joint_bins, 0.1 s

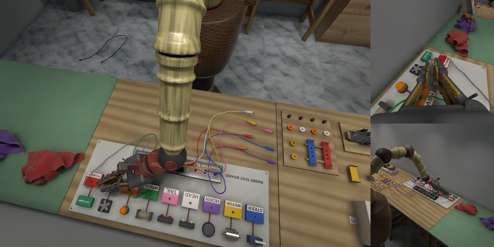R joints -1 61 20 69 -97 53 -36, 814 -211 70, 39 -78 -48, -89 -46 1, 11. Torso joints 285. Base. Camera 817 70 680, -41 -9 -91, -18 98 -1

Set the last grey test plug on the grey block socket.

128 128 128 128 128 128 128 0 128 128 128 128
